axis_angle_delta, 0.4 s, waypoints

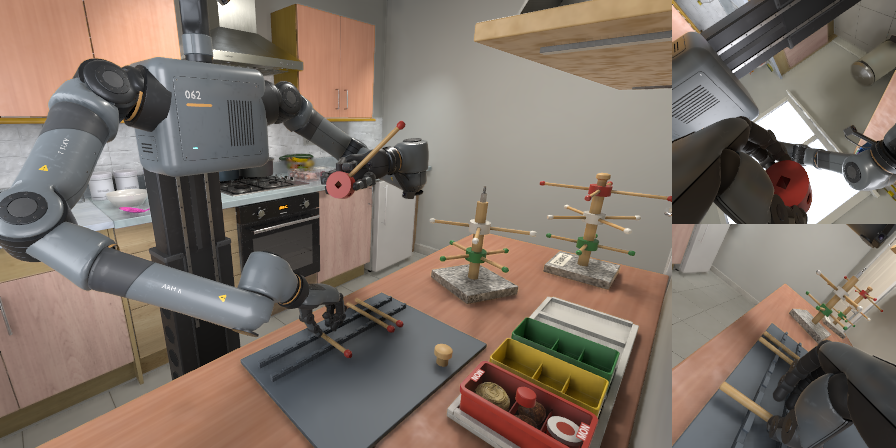R 444 3 49, 3 19 -98, 15 97 19, 16, tips 17 31 123, 25 63 124, 6 64 124, -13 40 66. L 425 85 340, 28 -95 -13, 96 28 8, 46, tips 17 -16 123, 26 -78 125, 6 -78 125, -14 -43 56. Base. Camera 872 -457 474, -62 72 -30, 76 65 0

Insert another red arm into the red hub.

right position: -0.1 -0.1 -0.8; rotation: -0.39 0.92 -0.01 0.5; gripper: 0.9; thumb: 0.0 0.5 -0.1; index: 0.0 -0.3 -0.1; middle: 0.0 -0.4 0.0; ring: 0.0 0.0 0.0
left position: 0.0 0.0 0.0; gripper: 3.1; thumb: 0.5 -4.0 -1.3; index: -0.2 2.3 -0.5; middle: 0.0 2.2 -0.7; ring: 0.0 0.0 0.0
base: 0.0 0.0 0.0
